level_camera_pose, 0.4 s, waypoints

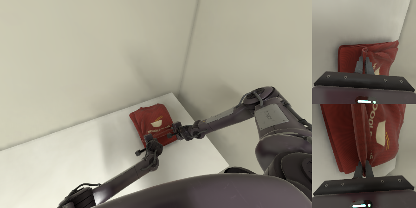R 124 771 403, -25 81 53, -34 -59 73, 8. L -58 771 319, -25 81 53, -34 -59 73, 7. Base. Head -15 50. Camera 1650, 0 77 64, 100 0 0
R531693351475581553466441573008 L485693330475581553466441573007 B500500500 E500500

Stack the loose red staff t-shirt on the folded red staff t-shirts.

R531693350476581553466442574004 L486693329475581553466441573004 E501500
